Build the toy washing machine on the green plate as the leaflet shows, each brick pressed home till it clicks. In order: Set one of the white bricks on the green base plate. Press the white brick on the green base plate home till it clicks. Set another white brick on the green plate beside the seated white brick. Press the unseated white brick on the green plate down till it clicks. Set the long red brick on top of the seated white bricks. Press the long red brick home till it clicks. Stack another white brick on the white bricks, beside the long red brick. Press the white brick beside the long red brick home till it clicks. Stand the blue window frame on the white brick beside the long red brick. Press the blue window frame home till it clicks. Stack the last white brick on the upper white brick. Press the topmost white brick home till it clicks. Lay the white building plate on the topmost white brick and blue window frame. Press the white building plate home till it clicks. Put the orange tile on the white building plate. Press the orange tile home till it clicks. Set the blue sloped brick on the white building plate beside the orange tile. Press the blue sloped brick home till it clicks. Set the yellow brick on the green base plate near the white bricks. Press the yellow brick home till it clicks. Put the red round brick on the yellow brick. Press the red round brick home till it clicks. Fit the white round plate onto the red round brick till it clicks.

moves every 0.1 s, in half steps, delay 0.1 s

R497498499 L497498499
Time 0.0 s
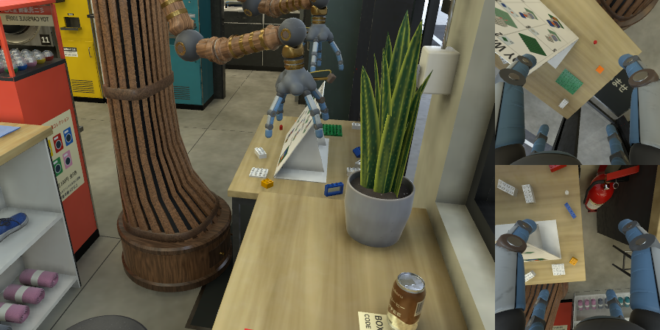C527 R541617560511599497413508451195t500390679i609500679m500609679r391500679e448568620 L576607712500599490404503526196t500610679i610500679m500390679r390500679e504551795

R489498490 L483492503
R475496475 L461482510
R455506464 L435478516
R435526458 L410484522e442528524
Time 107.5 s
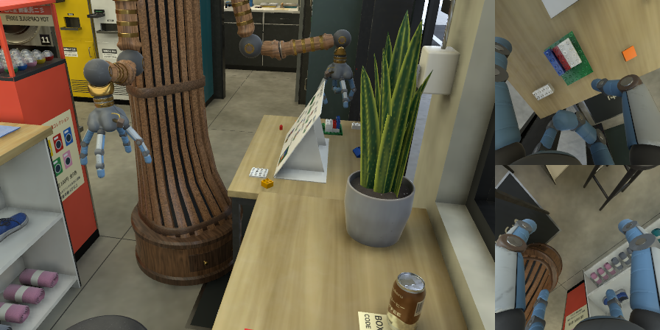C527 R393647552507599491401508509195t500390679i609500679m500609679r391500679e383593661 L607650724499600496400499491080t500550679i640500661m500450679r526500613e502590742

L593508468498528498500
L586516473498526498500
L575522477496522497500
L550530483496514497500
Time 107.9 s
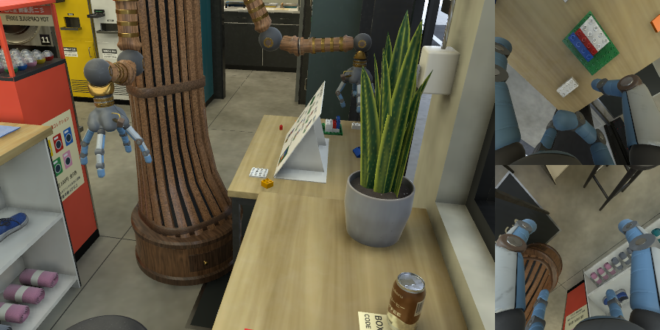C527 R393647552507599491401508509195t500390679i609500679m500609679r391500679e383593661 L627654717498600496401499511080t500550679i640500661m500450679r526500613e525583745

L526530492498508498500
L508518499
hold
hold
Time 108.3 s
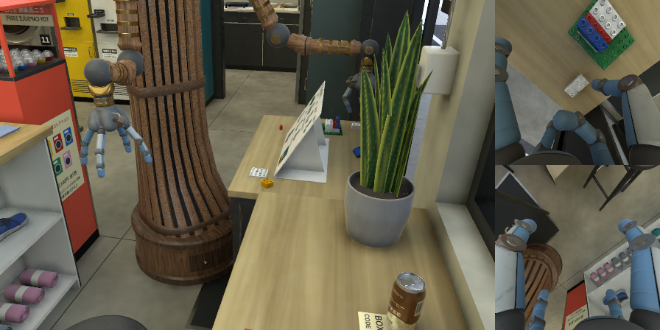C527 R393646552507599491401508509195t500390679i609500679m500609679r391500679e383593661 L633659715498600495401499517080t500550679i640500661m500450679r526500613e533579744

hold
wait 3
L498498502
hold
L498498502
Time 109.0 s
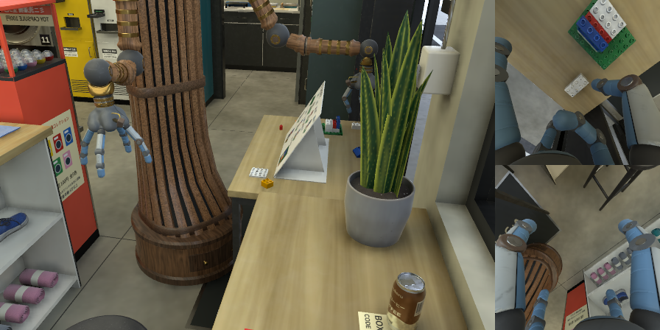C527 R393646552507599491401508509195t500390679i609500679m500609679r391500679e383593661 L633659715499600495401500517080t500550679i640500661m500450679r526500613e533579744

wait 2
L499522496
L497548491
L495552493
L497544495
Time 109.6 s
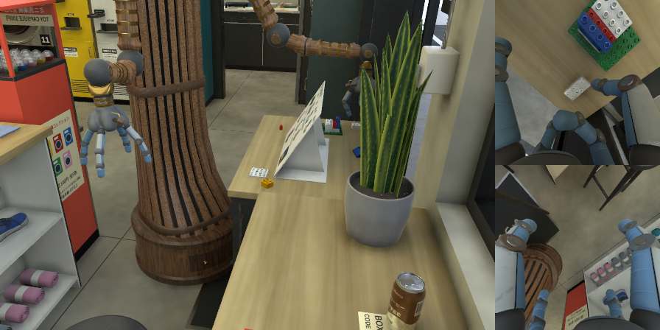C527 R393647552507599491401508509195t500390679i609500679m500609679r391500679e383593661 L633665714499600495401500517080t500550679i640500661m500450679r526500613e534578743

L496536497
L496526499500502498500
L496518499
L498512500
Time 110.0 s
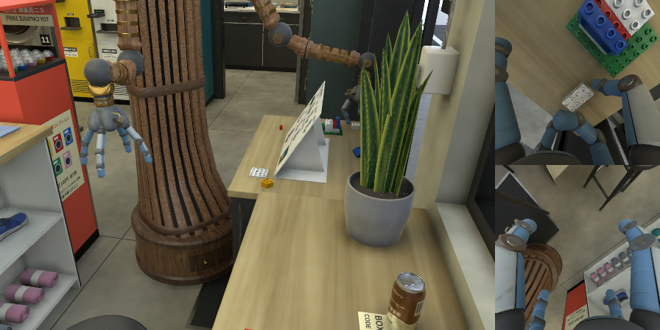C527 R393646552507599491401508509195t500390679i609500679m500609679r391500679e383593661 L633674713499600495402500517080t500550679i640500661m500450679r526500613e536577742

hold
hold
hold
hold
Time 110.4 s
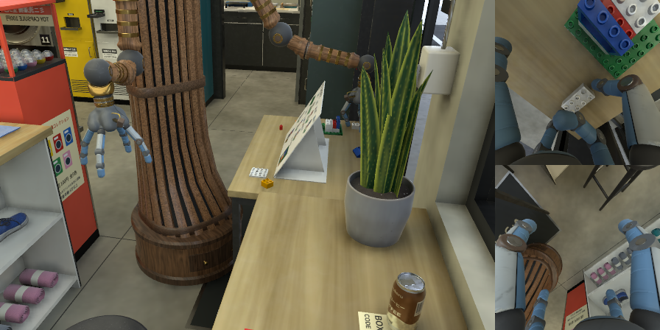C527 R393647552507599491401508509195t500390679i609500679m500609679r391500679e383593661 L633676713499600495402500518080t500550679i640500661m500450679r526500613e536577741

Lt500490500m500508500
hold
Lm500508500
Lm500505500
hold
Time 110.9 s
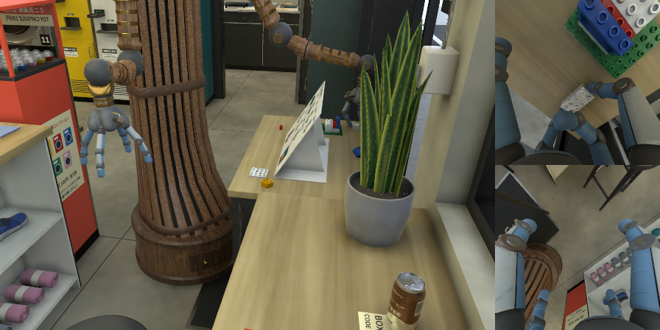C527 R393647552507599491401508509195t500390679i609500679m500609679r391500679e383593661 L633676713499600495402500518063t500540679i640500661m500458679r526500613e536577742

Lm500503500
Lt500499499m499504499
Lm499505499
Lt500498499m499506498
Lt500497499
Lm500505498
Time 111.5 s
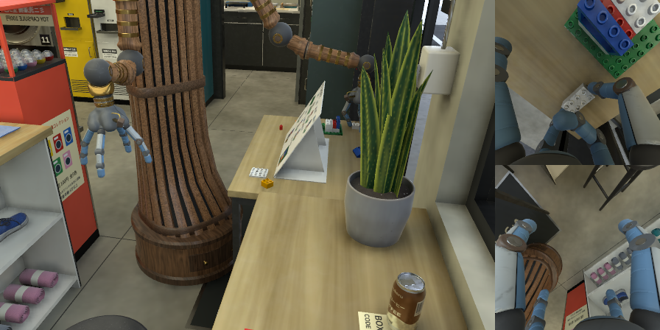C527 R393647552507599491401508509195t500390679i609500679m500609679r391500679e383593661 L633676713499600495402500518061t500541679i640500661m499461679r526500613e536577742

Lt500495499m501504498
L498494502
L496478501500496500500
L491458503500492500500
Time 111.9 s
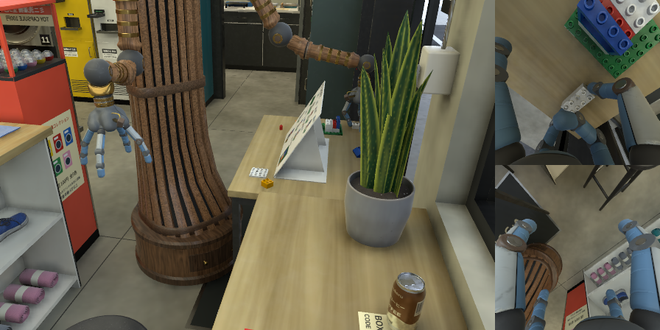C527 R393647552507599491401508509195t500390679i609500679m500609679r391500679e383593661 L633675713499600495401500517060t500540679i640500661m500460679r526500613e536577742

L485442505500480500500
L476434508500470500500
L465436512500464500500e458520509
L454444518500462502500
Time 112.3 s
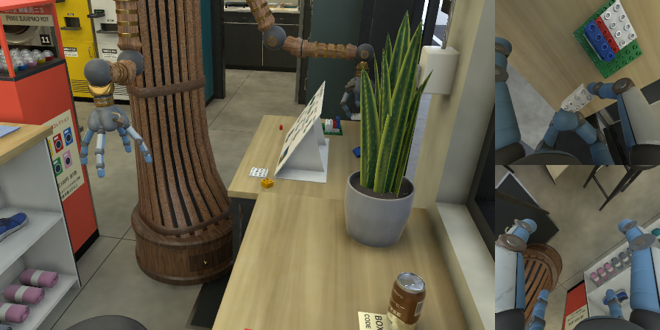C527 R393646552507599491401508509195t500390679i609500679m500609679r391500679e383593661 L629662715501600495400501500060t500539679i640500661m500460679r526500613e529581742

L444456520500462502500
L437468521500464500500
L433476522500464500500
L431484524500462502500
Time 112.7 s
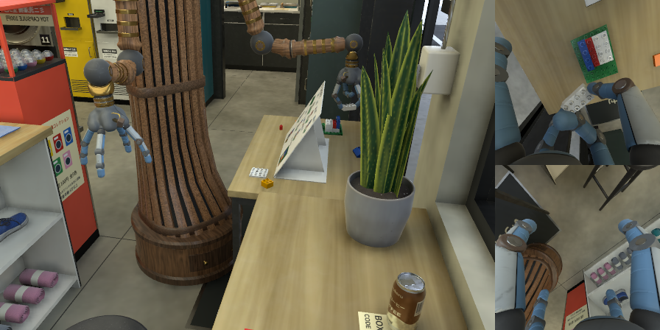C527 R393647552507599491401508509195t500390679i609500679m500609679r391500679e383593661 L617653719503600495404501471060t500539679i640500661m500460679r526500613e515587743

L428492526502462502500
L428496526502464502500
L428498526500464502500
L429500524500464502500
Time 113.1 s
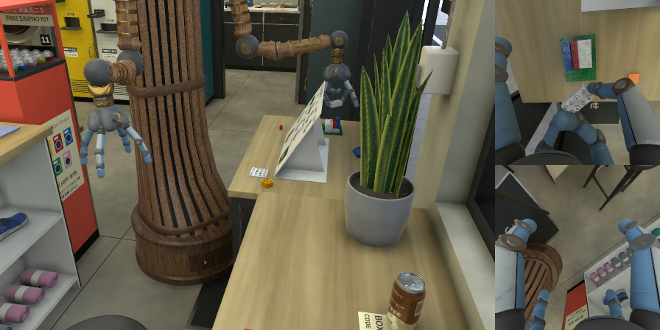C527 R393647552507599491401508509195t500390679i609500679m500609679r391500679e383593661 L602651725504600495417500445060t500539679i640500661m500460679r526500613e498591741

L428502517502462502500
L430500508502462500500
L449500481500464500500
L475500457500464502500
